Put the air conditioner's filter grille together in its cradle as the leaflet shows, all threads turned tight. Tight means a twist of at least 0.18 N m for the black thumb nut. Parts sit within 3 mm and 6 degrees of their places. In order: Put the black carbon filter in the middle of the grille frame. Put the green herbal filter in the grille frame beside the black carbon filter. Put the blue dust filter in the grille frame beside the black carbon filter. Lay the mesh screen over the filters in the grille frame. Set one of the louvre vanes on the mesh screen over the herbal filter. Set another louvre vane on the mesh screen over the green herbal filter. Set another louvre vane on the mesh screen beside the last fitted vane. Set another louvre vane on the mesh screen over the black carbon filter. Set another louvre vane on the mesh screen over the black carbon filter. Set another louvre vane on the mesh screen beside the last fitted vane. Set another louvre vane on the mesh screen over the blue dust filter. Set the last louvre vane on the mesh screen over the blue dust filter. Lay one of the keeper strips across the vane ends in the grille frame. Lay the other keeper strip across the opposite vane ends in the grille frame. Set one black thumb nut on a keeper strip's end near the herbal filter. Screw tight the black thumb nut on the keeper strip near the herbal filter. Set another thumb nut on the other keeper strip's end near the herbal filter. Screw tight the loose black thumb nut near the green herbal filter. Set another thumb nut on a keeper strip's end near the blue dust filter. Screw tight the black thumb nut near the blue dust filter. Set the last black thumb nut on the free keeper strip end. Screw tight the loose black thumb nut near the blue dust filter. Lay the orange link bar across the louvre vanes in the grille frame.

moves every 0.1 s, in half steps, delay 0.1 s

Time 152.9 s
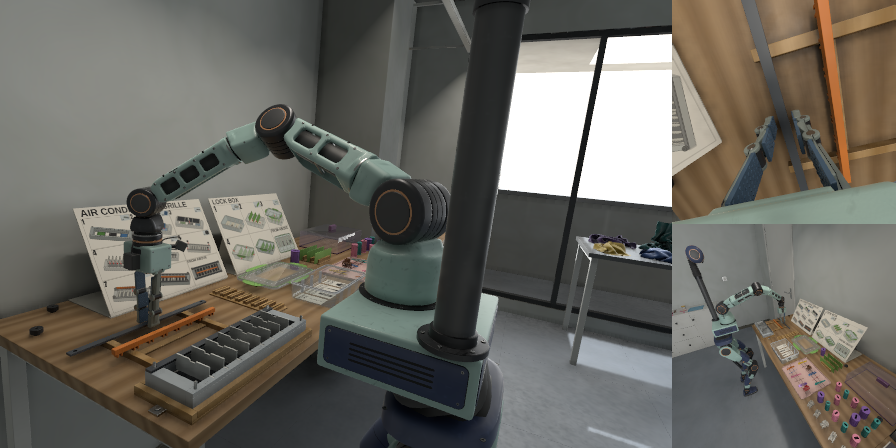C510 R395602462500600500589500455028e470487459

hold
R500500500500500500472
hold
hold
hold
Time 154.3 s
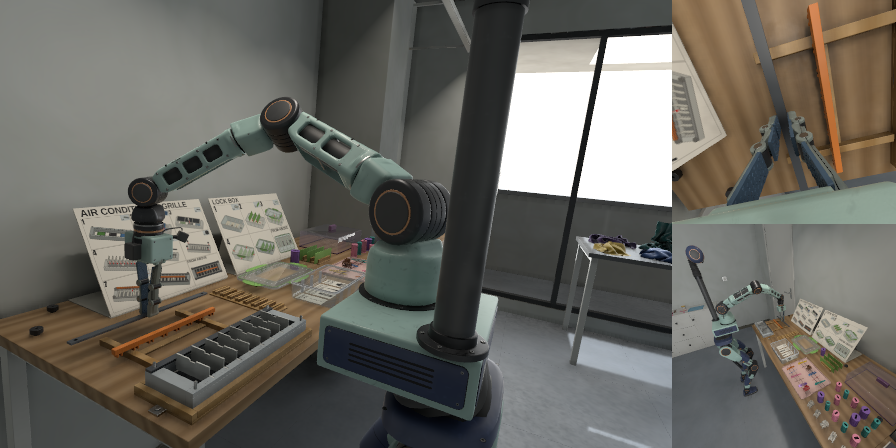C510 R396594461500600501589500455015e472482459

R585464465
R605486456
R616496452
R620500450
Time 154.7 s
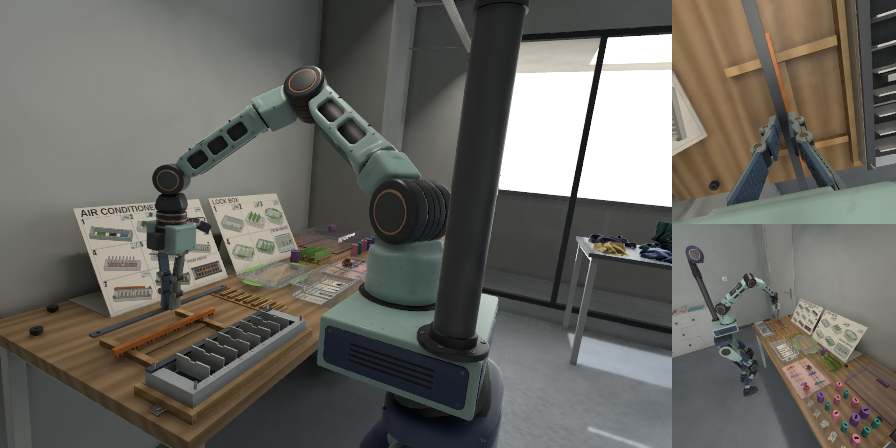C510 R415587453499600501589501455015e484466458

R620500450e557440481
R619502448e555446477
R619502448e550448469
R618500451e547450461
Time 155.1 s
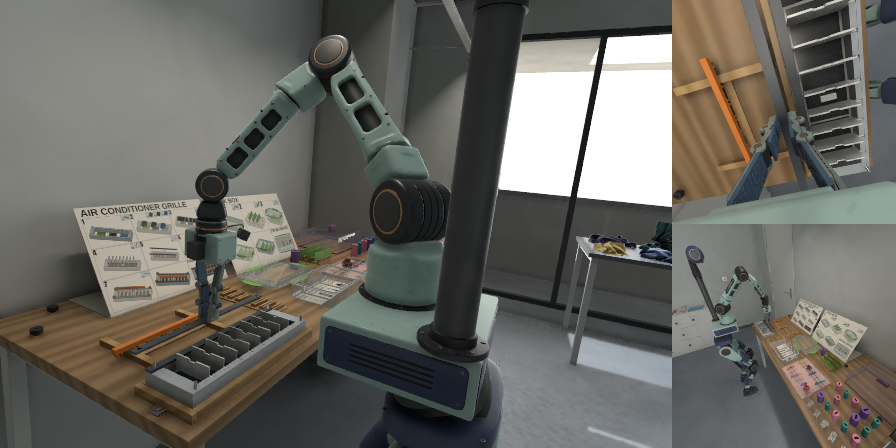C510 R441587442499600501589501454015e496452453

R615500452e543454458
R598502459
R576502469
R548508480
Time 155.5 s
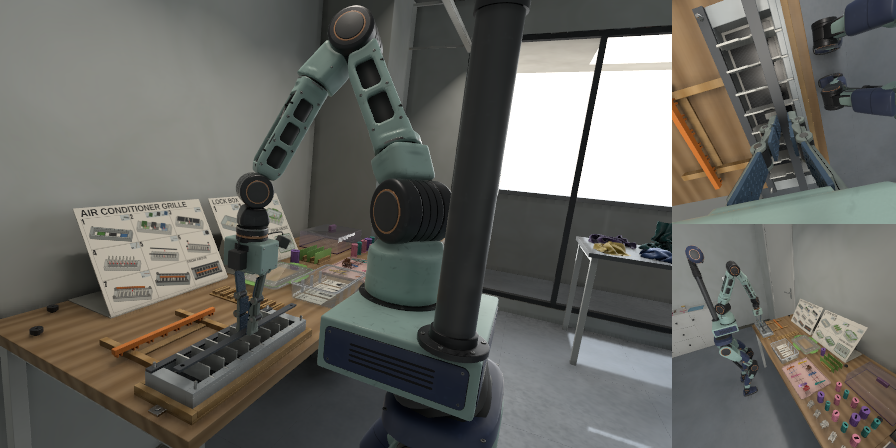C510 R464587432499600501589501455015e505441443

R524514490
R507512497
R502504499
hold
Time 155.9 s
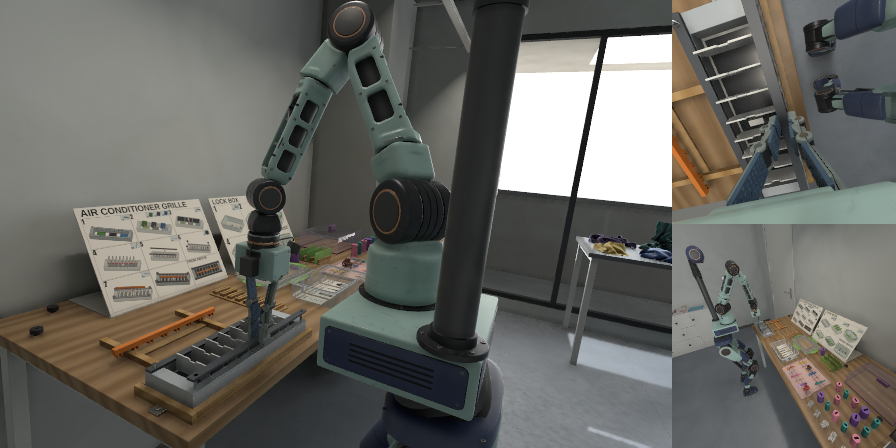C510 R469589430500600500589500454015e506440440

hold
R500502500
R500504500
R502508499
R502510499
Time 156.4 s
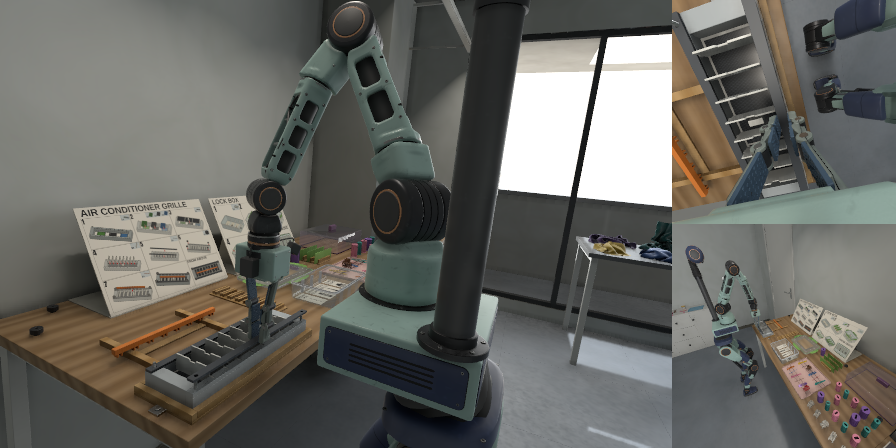C510 R469589430500600500589500454015e505440441

R502512499
R500512500
R500512500
R500512500
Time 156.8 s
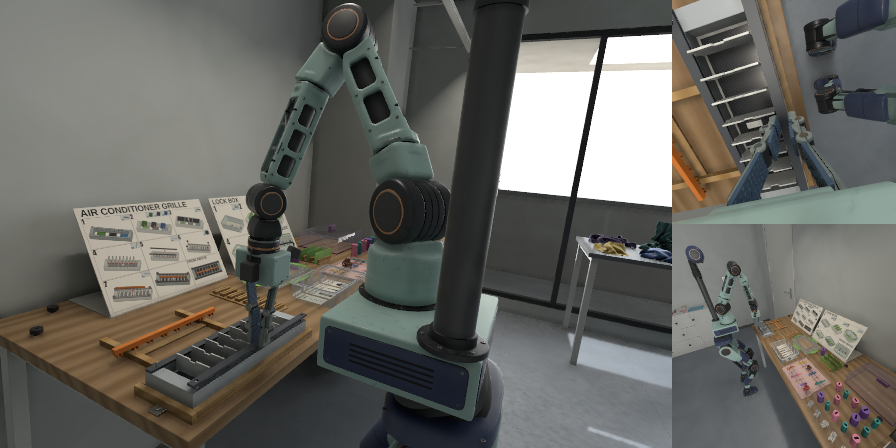C510 R469592430500600500589500455015e502441441

R500510500
R500506500
hold
hold
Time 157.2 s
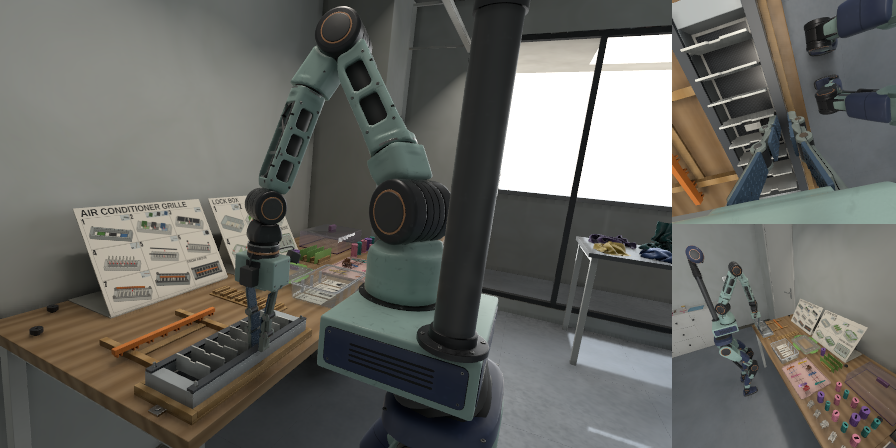C510 R469594430500600500589500455015e500443441

hold
R500502500
R500504500
hold
hold
R500500500
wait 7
R500500500500500500510
hold
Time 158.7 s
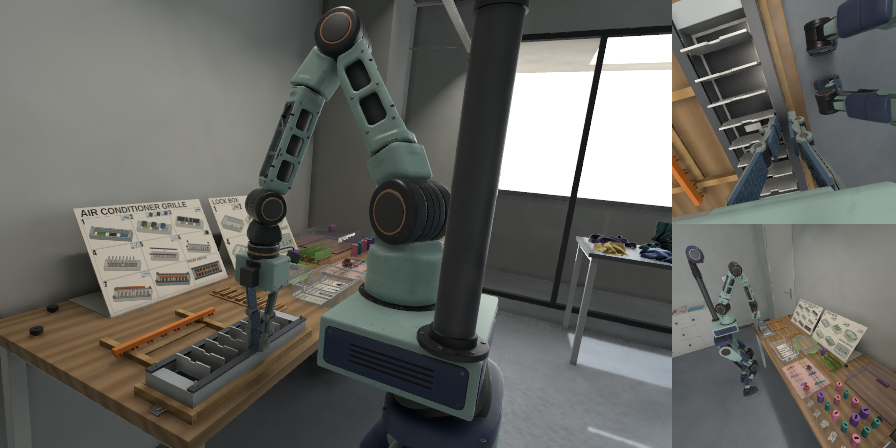C510 R469594430500600500589500455015e500443441

hold
hold
hold
R500492500
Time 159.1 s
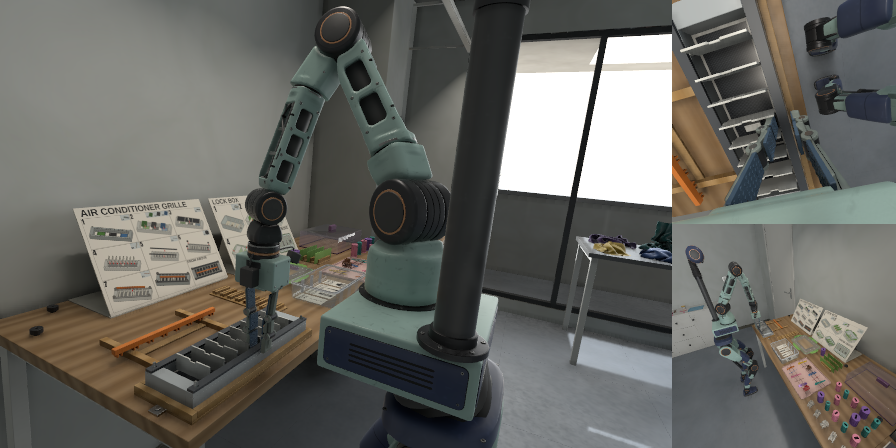C510 R469594430500600500589500455025e500443441

R500482500
R500458500
R500432500
R494414496
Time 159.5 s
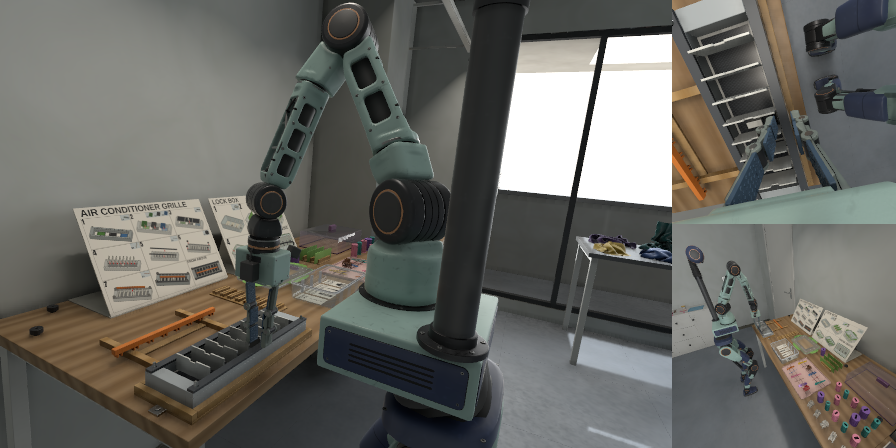C510 R469589430500600500589500454025e505440440

R480404489
R454424472
R426456453497502499500
R404478440497504499500
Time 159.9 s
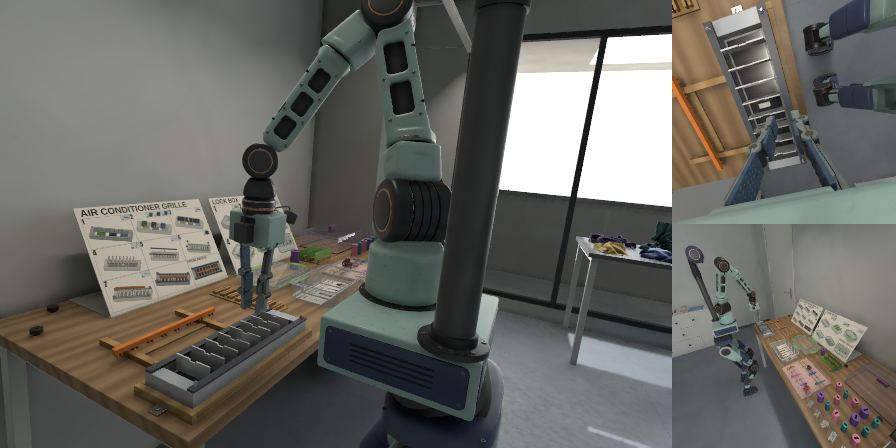C510 R464571427500600501589501454025e519432430

R393486436
R393490434498502501500
R393490434499502503500e416538511
R404490440501502502500e424538504
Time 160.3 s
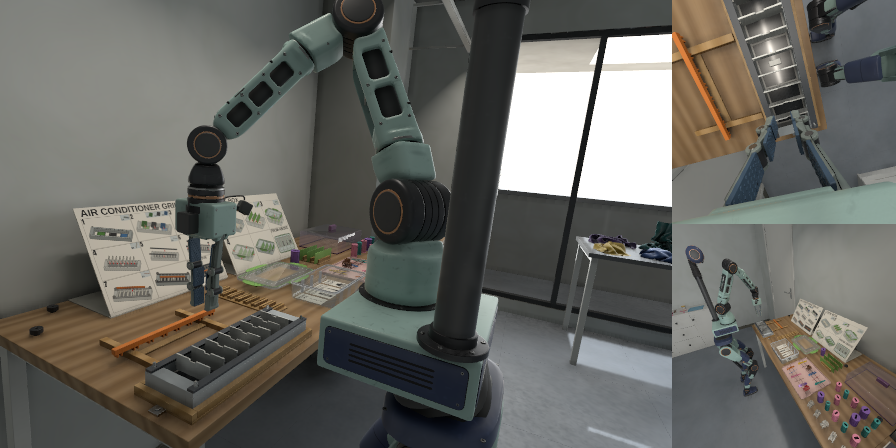C510 R442567414501600500588499453025e503438434

R421492450501502502500
R442494464499502503500
R463496479
R481498491
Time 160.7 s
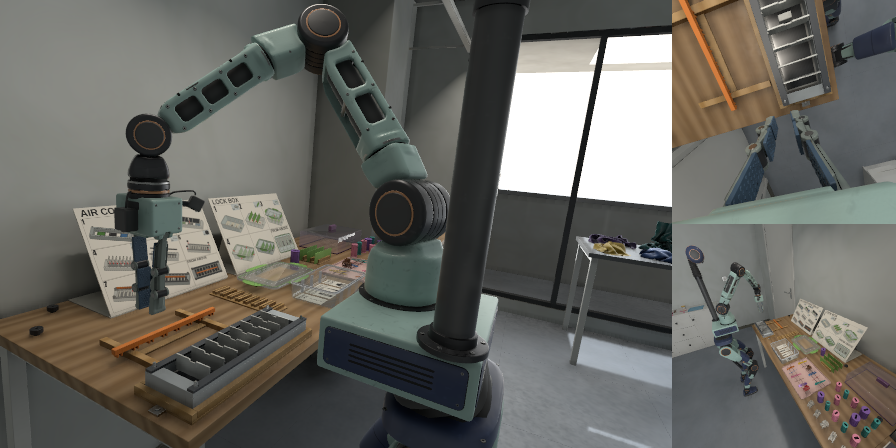C510 R424565403501600500587499451025e489445434

R492500497
hold
hold
hold
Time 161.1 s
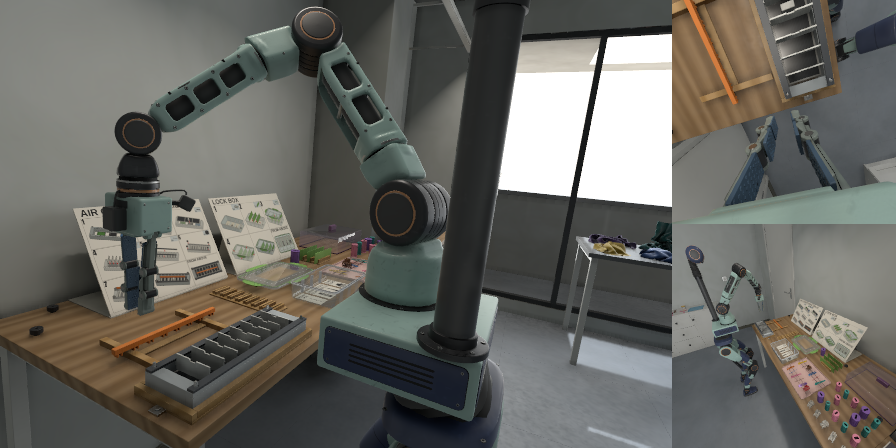C510 R421565402500600500587500451025e487446434

hold
B501500500
B503500500
R500500500 B504500500
B505500500
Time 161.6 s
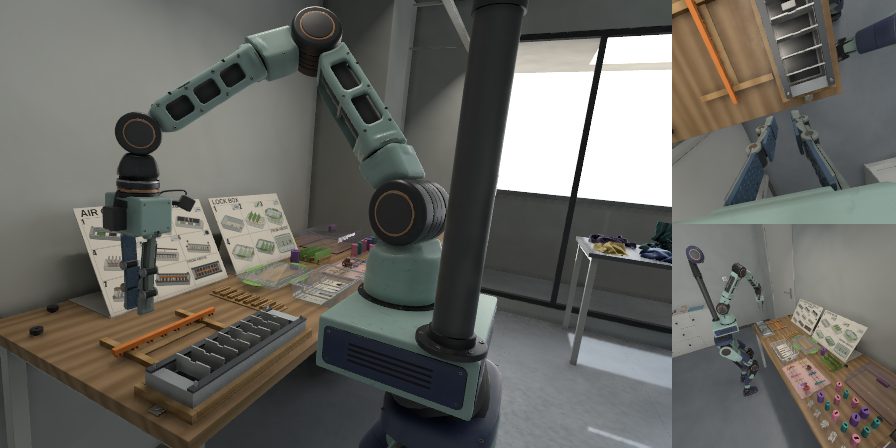C510 R421565402500600500587500451025e487446434

B506499500
B507499500
B508499500
B509500500
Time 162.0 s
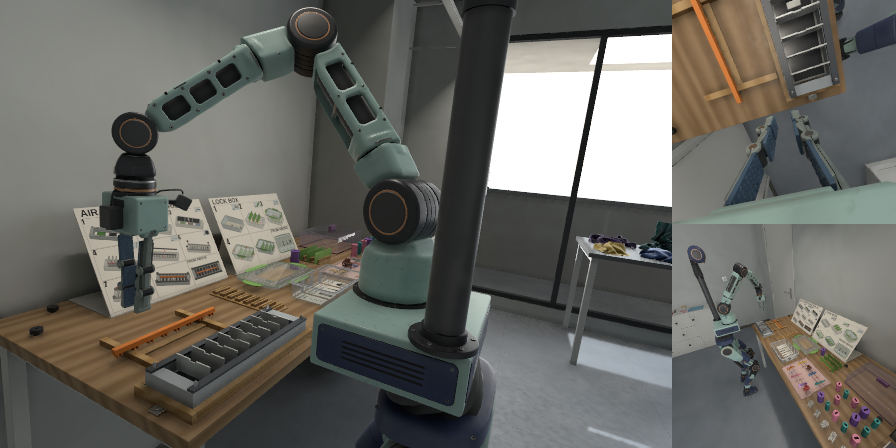C510 R418565404500600500587500451025e485446435

B509500500
B509499500
B510499500
B511499500
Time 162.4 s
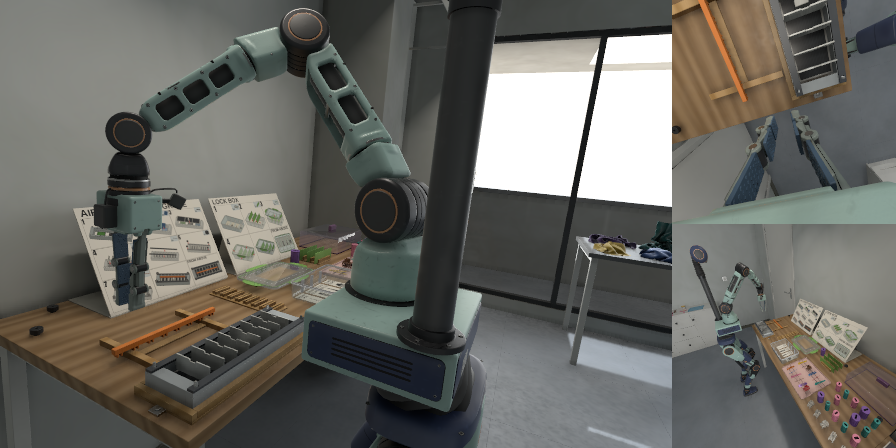C510 R415565406500600500587500451025e481446437

B511500500
B510500500
B510499500
B510499500
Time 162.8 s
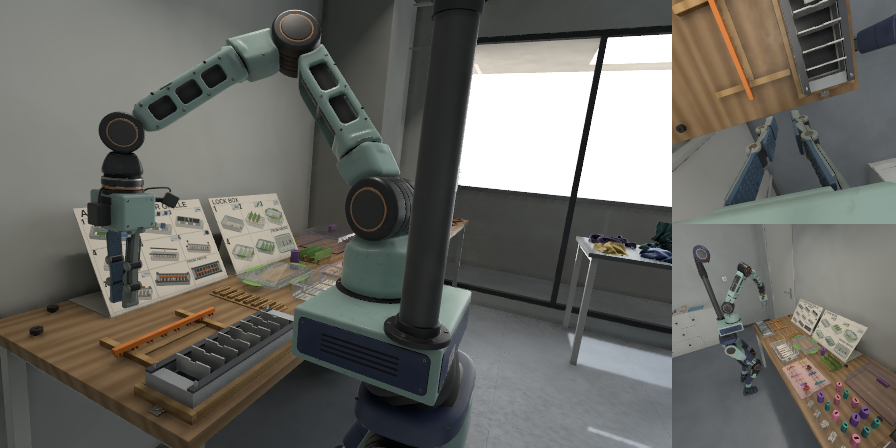C510 R411565408500600500587500451025e477446440

B509499500
B509499500
B508500500
B508500500
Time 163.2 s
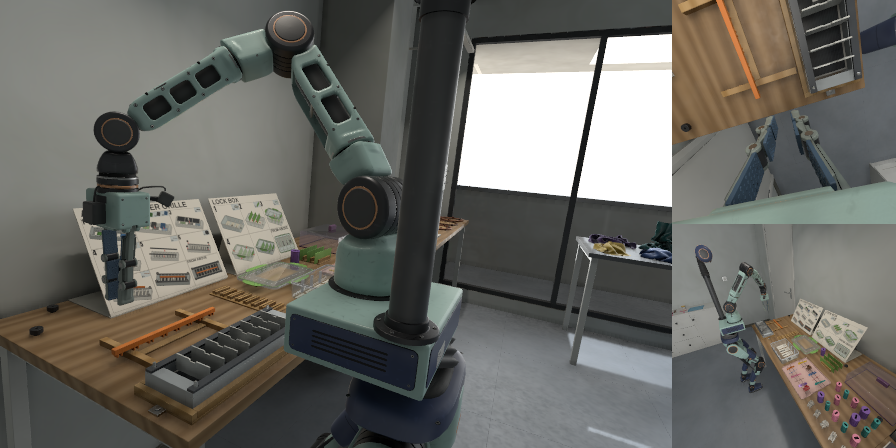C510 R407565410500600500587500451025e474446442

B506500500
B505499500
B504499500
B504500500
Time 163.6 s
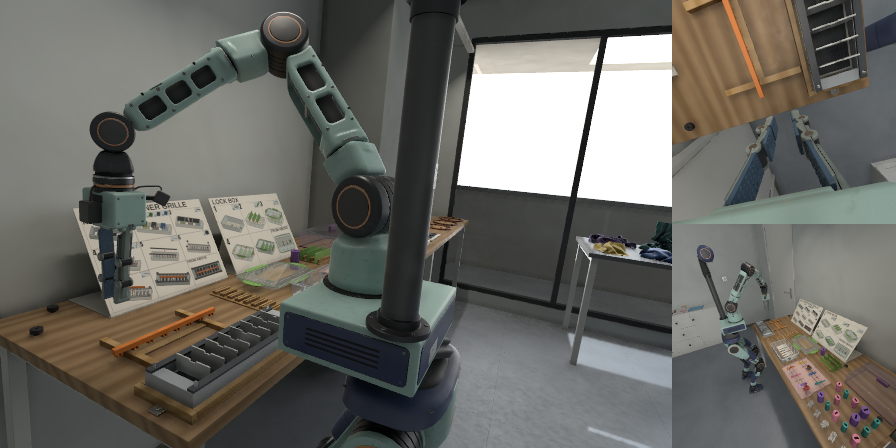C510 R405565412500600500587500451025e471446443

hold
hold
hold
hold
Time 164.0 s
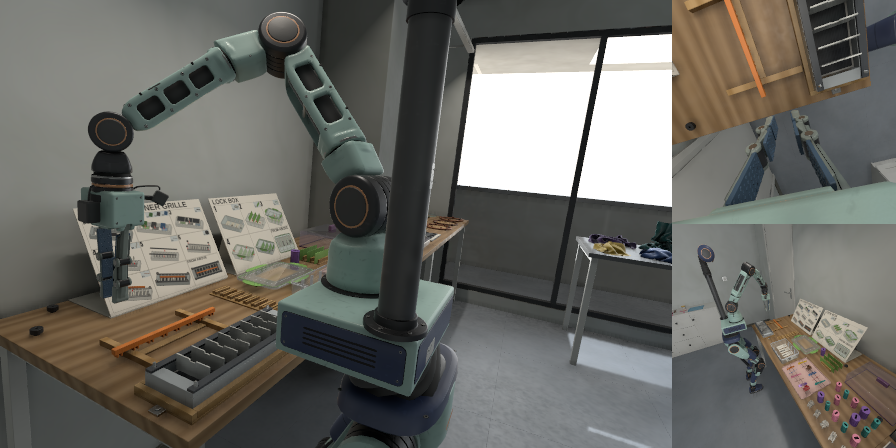C510 R404565412500600500587500451025e470446444

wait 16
B501498500
B505491500
B510483500
B515476501
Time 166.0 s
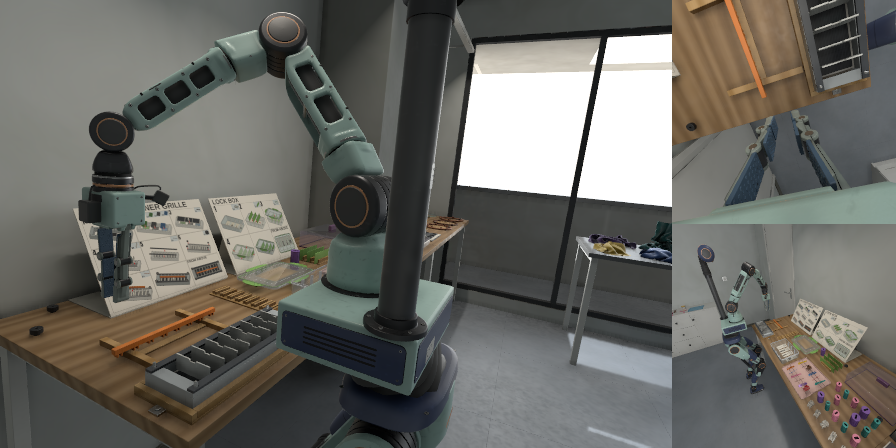C510 R404565413500600500587500451025e470446445

B516473501
B515475501
B512480500
B508488500
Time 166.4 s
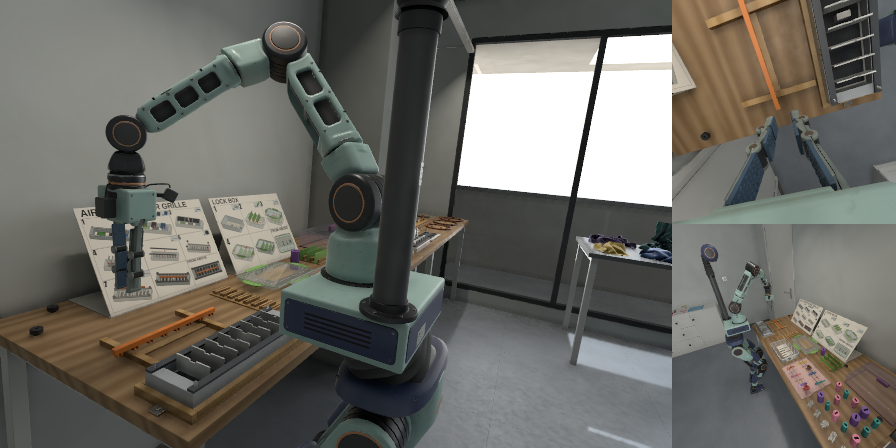C510 R404565426500600500587500451025e469446458

hold
hold
hold
hold
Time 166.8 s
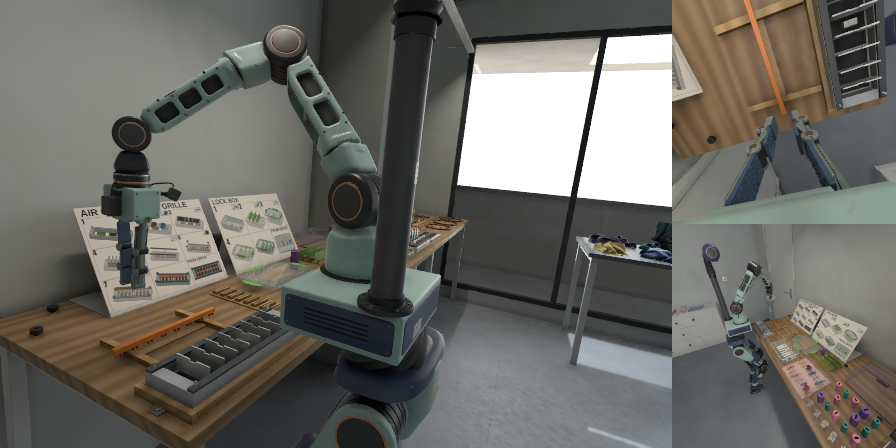C510 R403565430500600500587500451025e469446462

hold
hold
R490504502500502500500
R476508506500504500503
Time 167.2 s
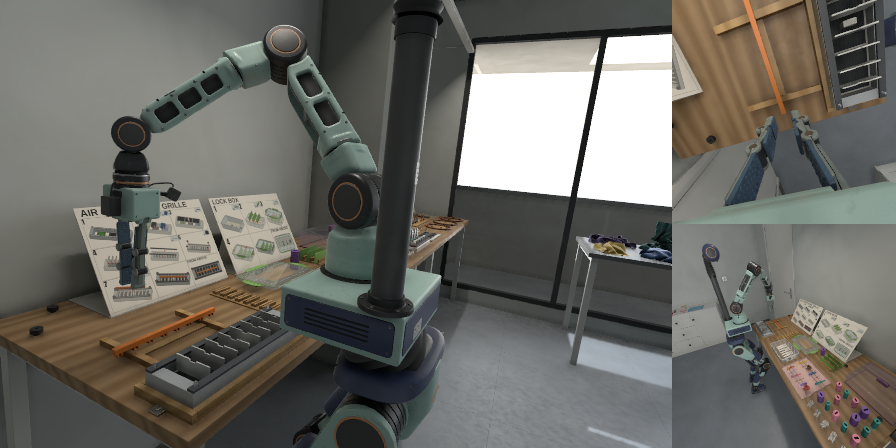C510 R403565429500600500587500451025e469446461

R453516511498506501500
R432524518497508503503
R410532522497512503500
R396536526497514503500
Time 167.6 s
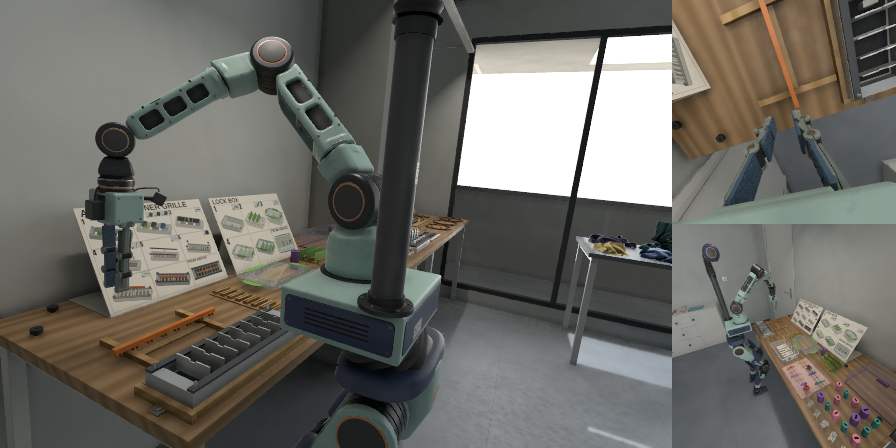C510 R391569433499600499585500447029e462452463

R388538527498516505500
R388538527498516505505
R388538527498516505500
R388540527498516505500e440594490
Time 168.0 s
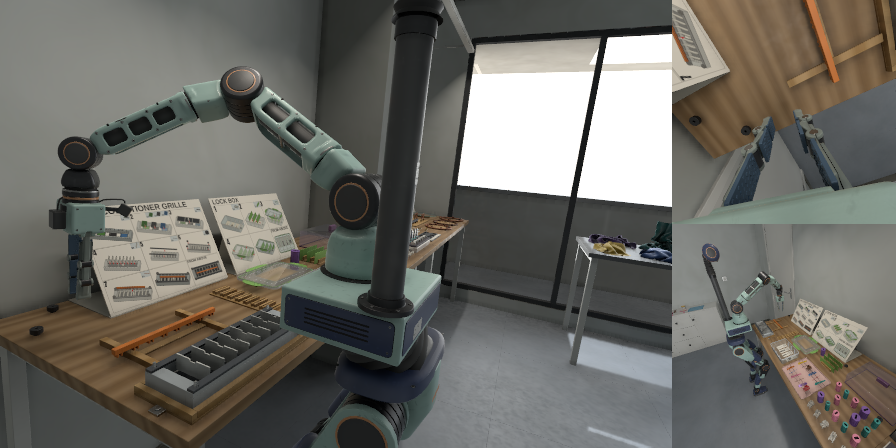C510 R367578439498600497578500437034e447468464

R388540527499516507500
R396542526496516506500
R422550520498522505500
R447558513500526504503
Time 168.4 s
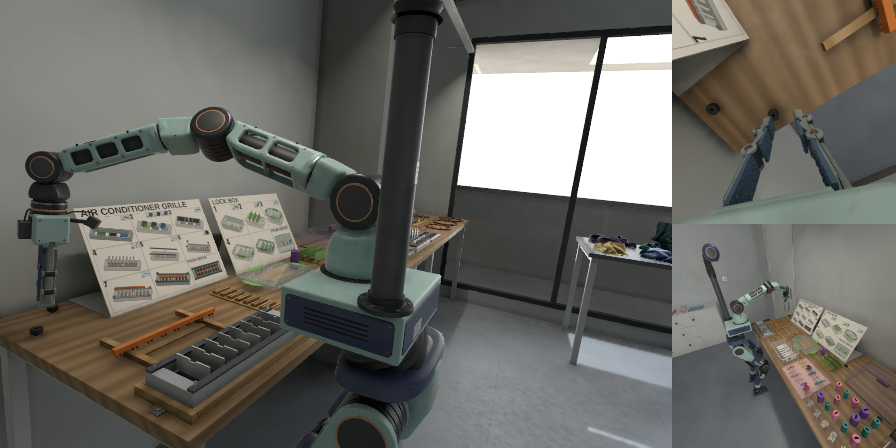C510 R345587445495600494569499428034e434491459

R472548505500522504500
R490530502499516503500
R496514502
hold
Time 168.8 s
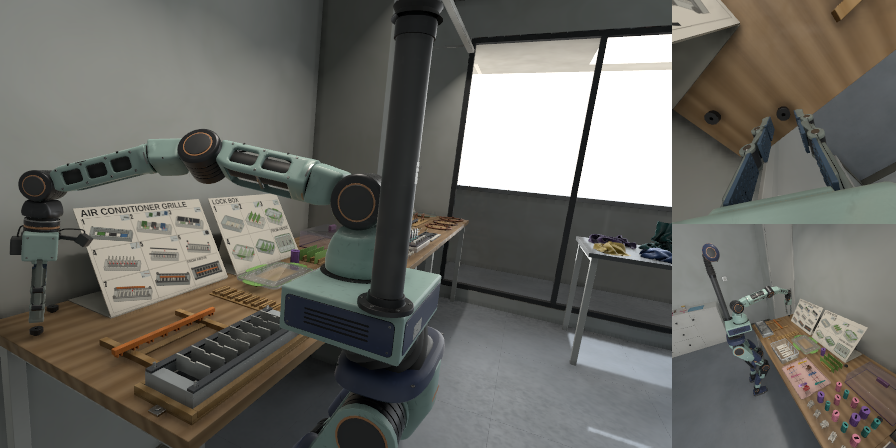C510 R340596446493600495558500419037e430503454

hold
hold
R500506500
R498516501500502500500
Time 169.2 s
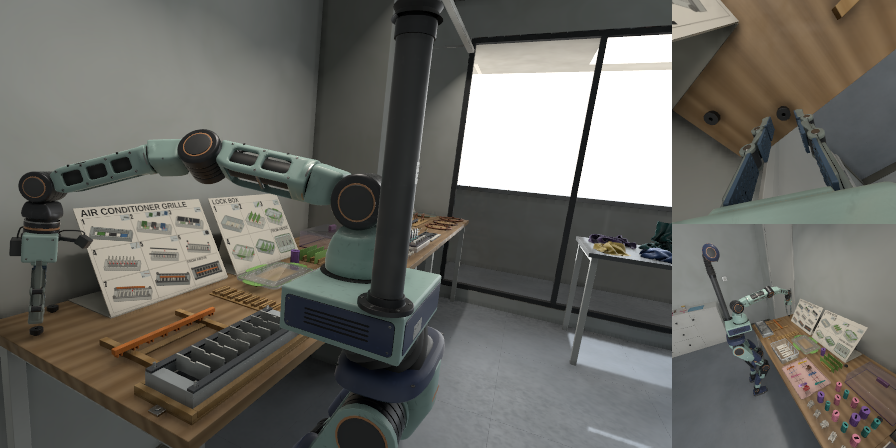C510 R340596446493600495558500419037e429503454

R498526501
R497532499
R499530498
R500522500
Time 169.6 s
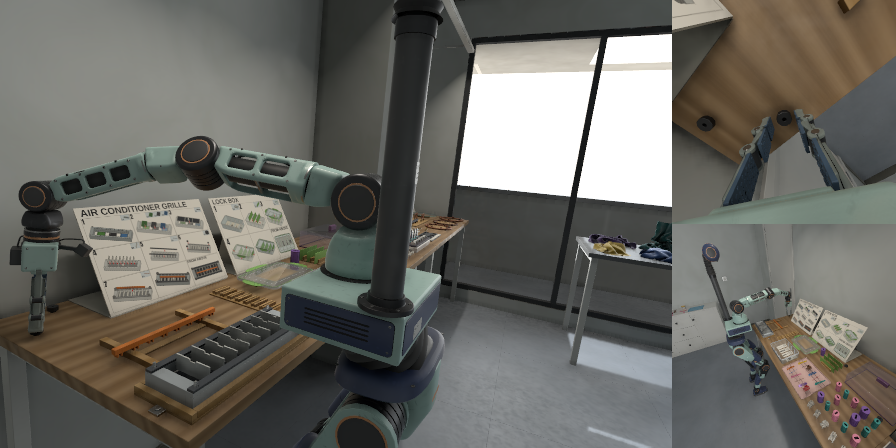C510 R340602446493600495557500418037e429507454

R501510502
R500506500
R500504500
hold
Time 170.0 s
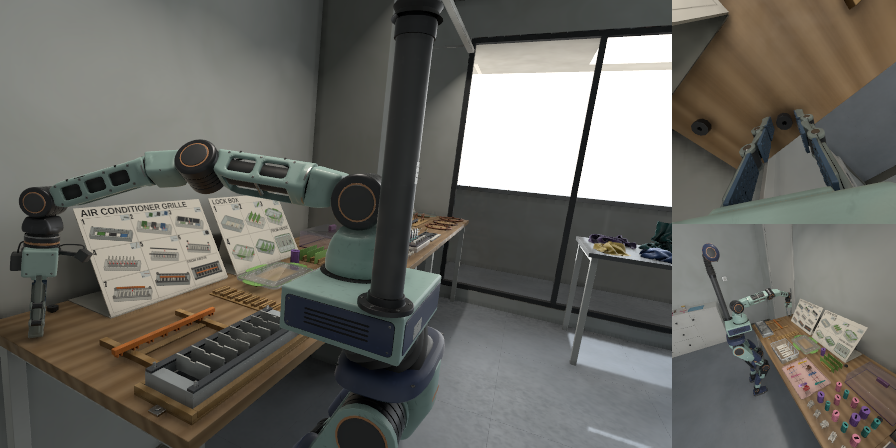C510 R339604446493600495557500418037e428509453

R501500502500500500463
hold
hold
hold
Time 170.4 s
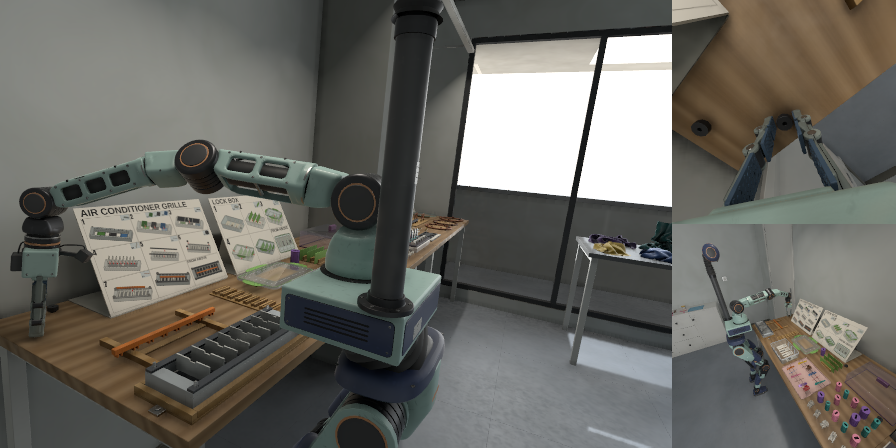C510 R340605446493600495557500418025e429509454

hold
hold
hold
hold
R500486500500492500500
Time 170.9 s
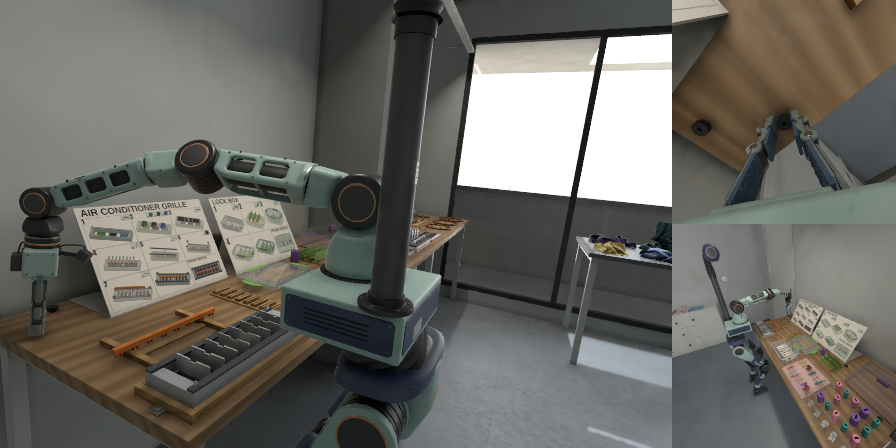C510 R340605446493600495557500418023e429509454

R500468500501482502500
R504440498503466503500
R512422493504448500500
R539428479506432500500
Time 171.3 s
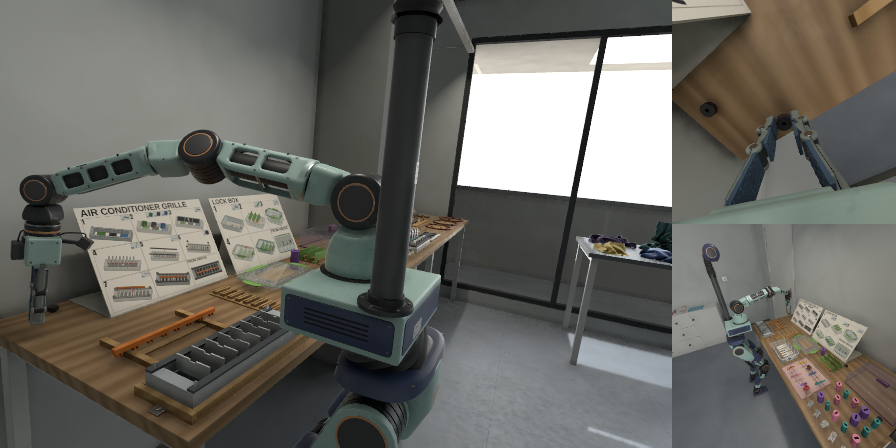C510 R340595446492600495572502431023e430503455

R571450466506424500500e537412543
R596474456506422500500e545414546
R612490447506422498500e546424537
R619498442505424496500
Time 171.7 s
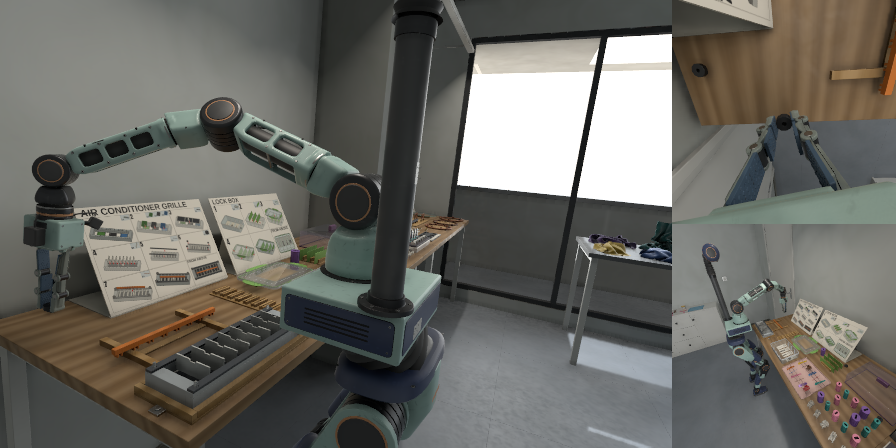C510 R357586438494600497598505481023e437485462

R621500441504424494500
R620502444503422492500
R620502444503422492500
R619500442504422494500e525468507
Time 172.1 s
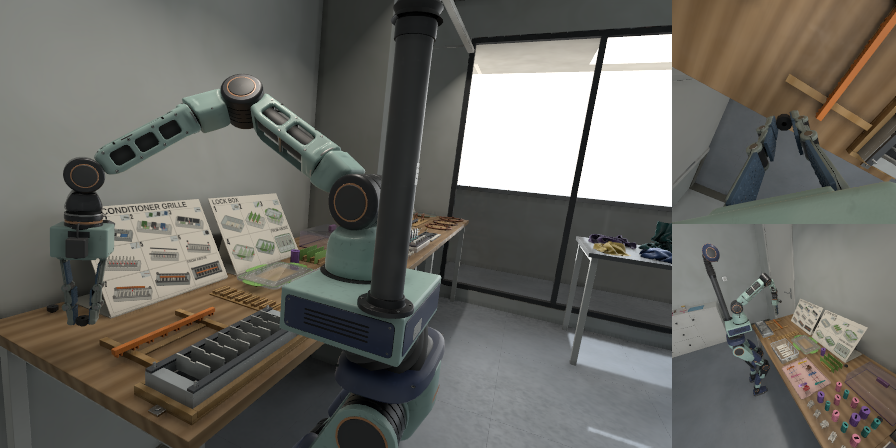C510 R383586425498600498592502539023e446471466

R621500441502422495500
R619502442501424493500
R621502441501422491500
R619500442499422492500e507490495
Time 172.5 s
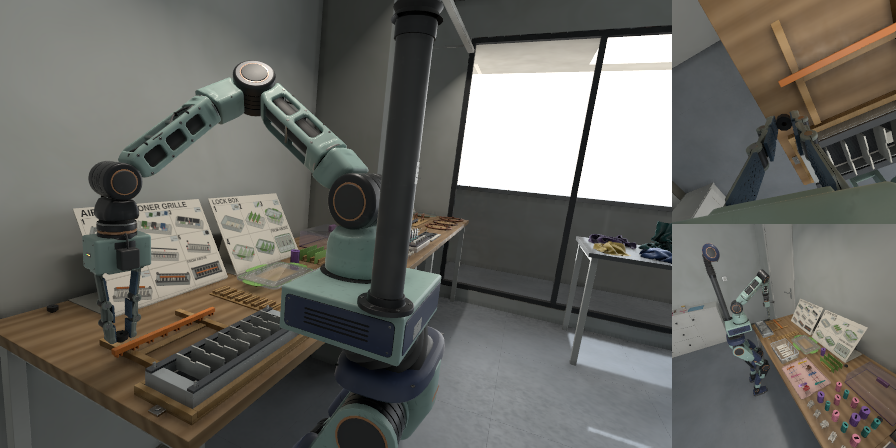C510 R409586412502600501554498584023e452464466

R617500443499424492500e500496494
R617502443499424492500
R615502444498426490500
R597500453496438491500
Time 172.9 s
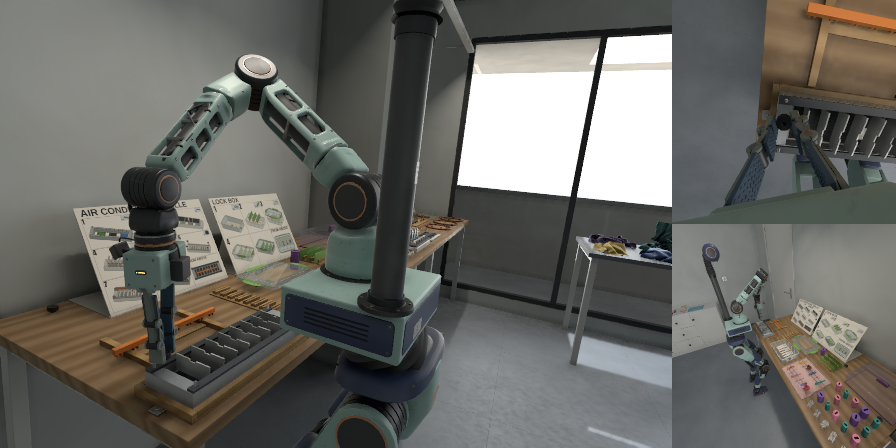C510 R435586400506600503498497600023e453461463

R575502462497452493500
R548508476498464494500
R525514487498476496500
R507510495
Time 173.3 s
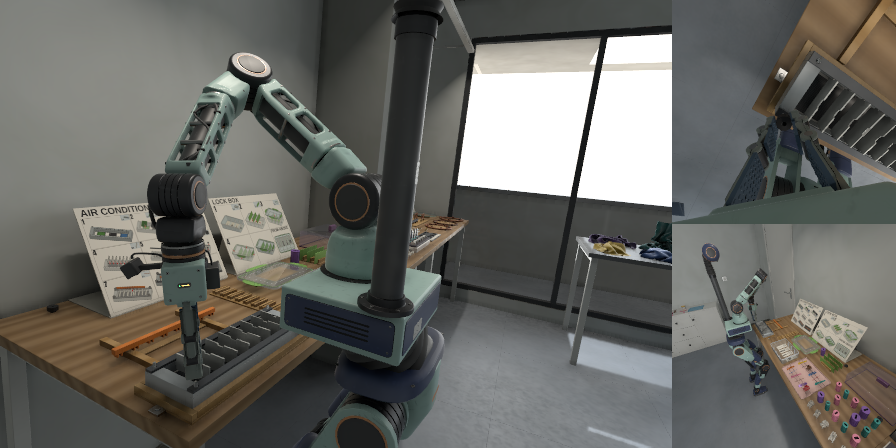C510 R449587393509600504465499594023e450462458

hold
R500500500500500500500
hold
hold
R496504502
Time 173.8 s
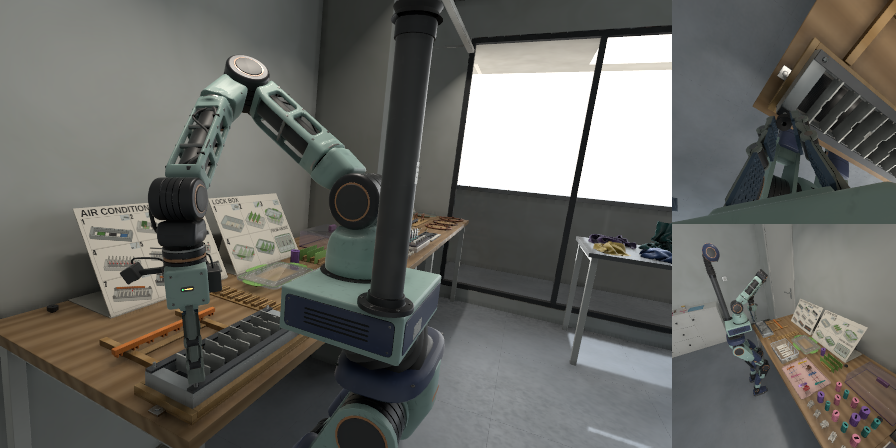C510 R450588392509599504462500593023e448463458

R494508502
R496512502
R500510500
R499508498500500500500
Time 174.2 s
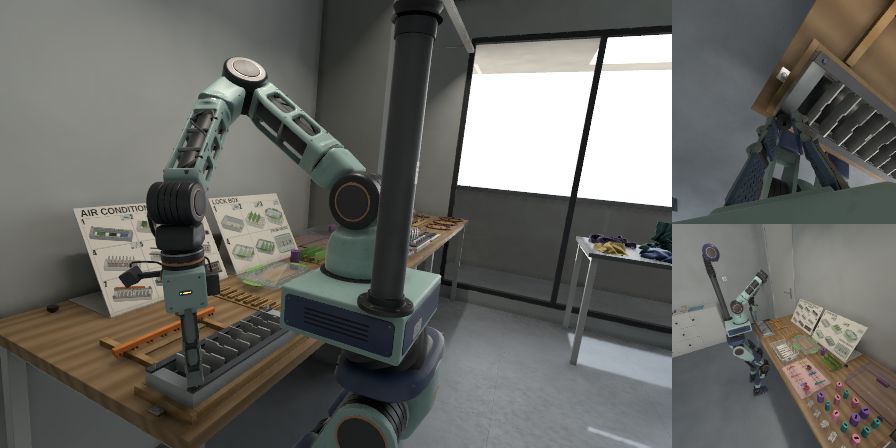C510 R449590393510599504462500593023e447464458

R500508500
R500506500
R500500500
hold
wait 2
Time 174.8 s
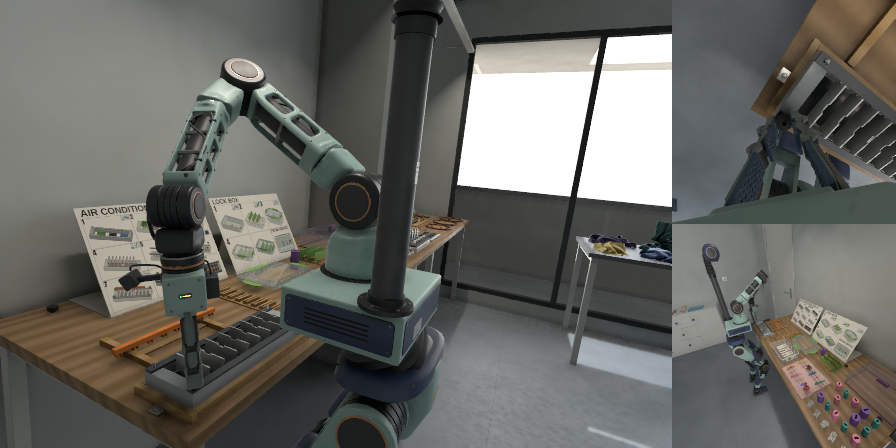C510 R449591393510599504462500593023e447465457

hold
hold
R500500500500500500513
hold
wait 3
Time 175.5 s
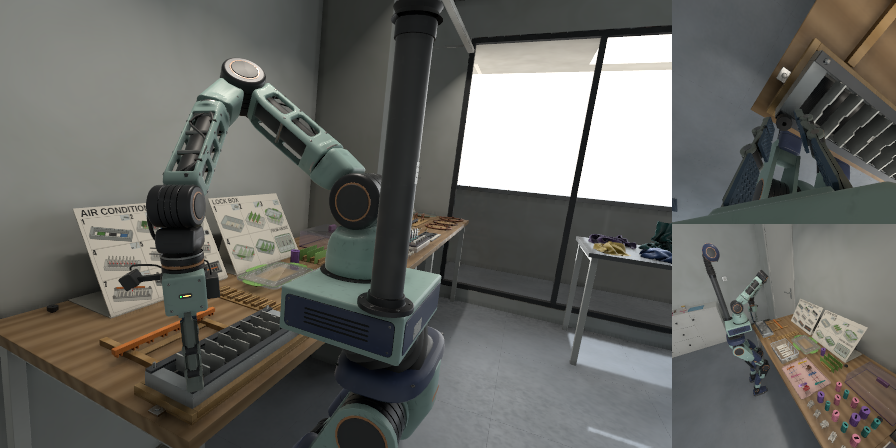C510 R449591393510599504462500593036e447465457

R500500500499500503500
R500500500498500505500
R501500502497500508500
R503500501496500510500
